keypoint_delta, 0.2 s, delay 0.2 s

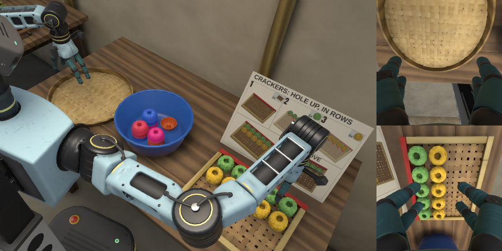R 297 707 413, 0 100 0, -64 0 -77, 56, tips 19 -36 131, 19 36 131, -19 36 131, -19 -36 131. L -392 716 872, 0 100 0, 83 0 -55, 112, tips 19 66 131, 19 -66 131, -19 -66 131, -19 66 131. Base. Camera 908, 5 75 66, 100 -6 0

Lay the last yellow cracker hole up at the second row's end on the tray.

done
